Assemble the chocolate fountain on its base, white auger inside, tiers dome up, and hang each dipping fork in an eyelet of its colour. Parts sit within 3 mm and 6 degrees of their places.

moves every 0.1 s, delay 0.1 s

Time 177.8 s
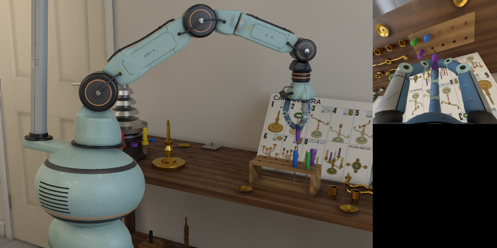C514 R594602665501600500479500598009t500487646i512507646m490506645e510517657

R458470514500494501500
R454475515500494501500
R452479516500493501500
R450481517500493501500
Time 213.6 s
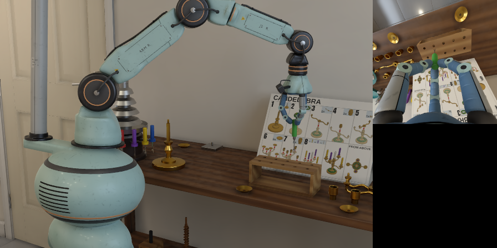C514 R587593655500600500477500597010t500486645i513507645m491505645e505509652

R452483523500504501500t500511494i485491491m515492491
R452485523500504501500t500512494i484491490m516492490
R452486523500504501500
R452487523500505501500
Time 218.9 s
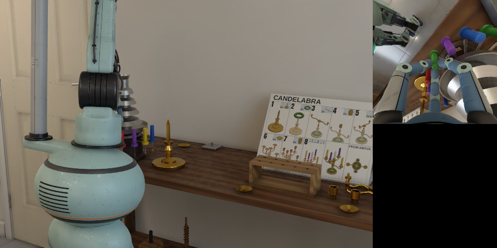C514 R427621726501600500534500594010t500487645i513507645m491505645e435484683

Rt500502499i497498499m503499499
Rt500499500i501500500m499500500
Rt500497500i502501500m497501500
Rt500497500i502502500m497502500
hold
Ri501501500m496503500
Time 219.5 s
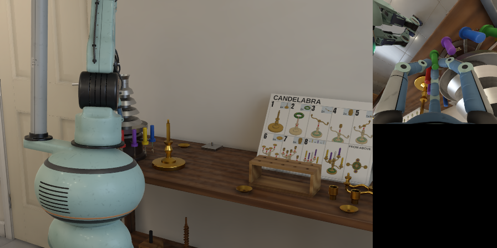C514 R427621726501600500534500594015t500484645i515508646m489506645e435484683

Rt500498501m496502501
Rt500498501i501500500m496502501
R500499500t500498501
Ri501501501
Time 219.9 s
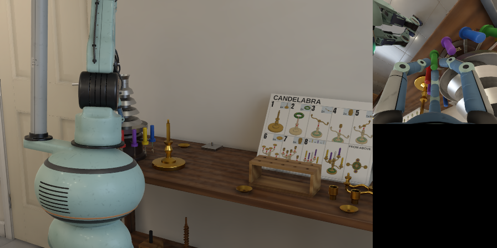C514 R427621726501600500534500594021t500481646i516510646m484509646e435484683

R500497500t500499500m499501500
R500492500t500493500i506503500m494503500
R499481498500498500500t500482500i516509500m484509500
R499470496500497500500t500473500i525514500m475514500
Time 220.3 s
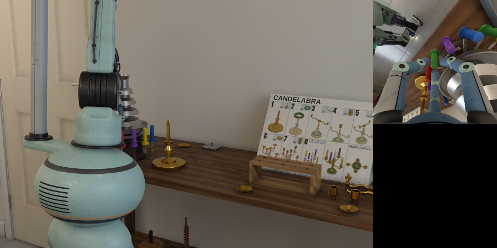C514 R427619726501600500534500594026t500479646i518511647m482511646e435483681

R500460491500494500500t500477500i521512500m479512500
R501453485500492501500
R500452482499491501500
R500454482499491500500
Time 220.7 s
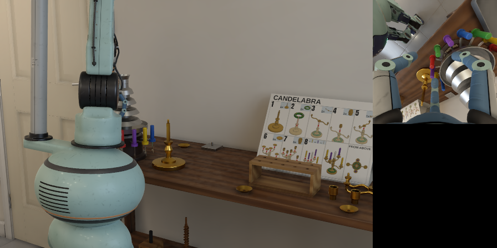C514 R427602722501600501525499597080t500451647i541524647m459524647e437477662

R500459484500493500500
R500466487500495501500
R501478491499497501500
R501490496499498500500
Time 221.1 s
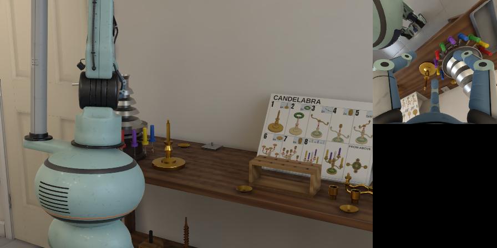C514 R427586715500600501515499599084t500450647i543525647m457525646e439475642

R500497500
hold
hold
hold
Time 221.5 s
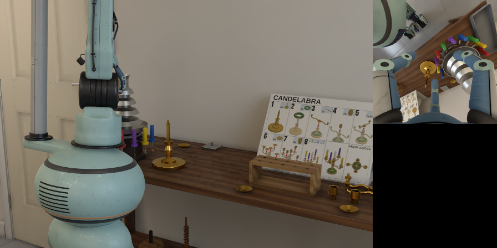C514 R427581714500600500513500599084t500450647i543525647m457525646e439475639

hold
hold
hold
hold
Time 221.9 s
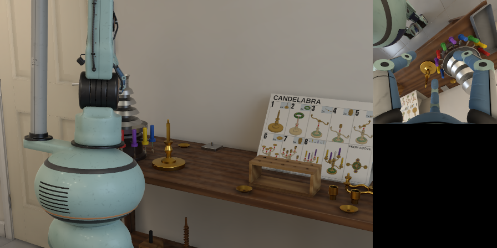C514 R428581714500600500513500599084t500450647i543525647m457525646e439475639

hold
hold
hold
hold
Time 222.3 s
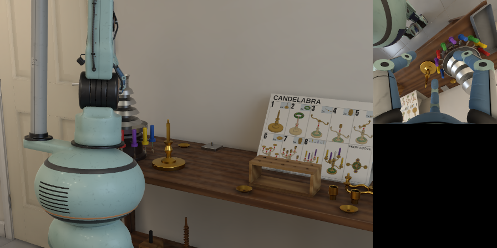C514 R428581714500600500513500599084t500450647i543525647m457525646e439475639

done
